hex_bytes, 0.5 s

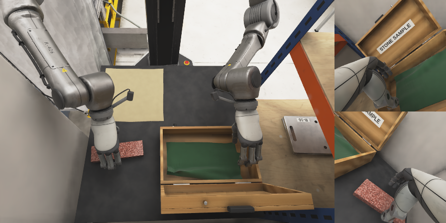R -150 623 166, -3 100 -5, 15 -4 -99, 77, tips 11 5 134, 25 97 136, 6 98 135, -11 98 132. L 255 597 158, 10 95 -31, -9 32 94, 65, tips 12 -10 134, 25 -91 136, 6 -92 136, -11 -92 131. Base. Camera 1473, 3 89 45, 100 -3 0

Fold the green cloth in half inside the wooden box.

80080080080080080043380080080080080080080080080080080080081888B99680B8027F85F0800800800800800800800800800800800800800800800
